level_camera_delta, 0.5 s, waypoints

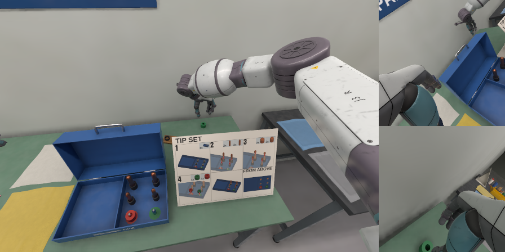R 90 536 723, 5 100 0, 87 -5 48, 51, tips 22 22 153, 30 93 154, 6 94 154. L -553 295 197, -1 100 1, -28 1 -96, 119, tips 22 14 152, 30 -130 154, 6 -130 154. Base. Head -10 42. Camera 651, 0 67 74, 100 0 0

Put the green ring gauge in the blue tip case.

R500590498500500499499t500500500i500500500m500500500 L500500500 B500500500
